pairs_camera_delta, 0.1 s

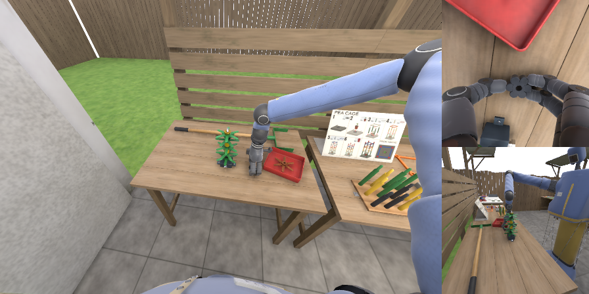R 183 124 861, 0 74 68, 1 68 -74, 32, tips 0 -26 159, 15 29 160, -15 29 160. Base. Head 1 43. Camera 688, 0 -73 -69

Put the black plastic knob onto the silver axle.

position x=+0 y=-3 z=-2 grip=-14 thumb thumb_x=+0 thumb_y=+14 thumb_z=-6 index index_x=+0 index_y=-11 index_z=-4 middle middle_x=+0 middle_y=-11 middle_z=-4 | base forward=+0 left=+0 turn_left=+0.0 | head pan=-0.1 tilt=+0.0
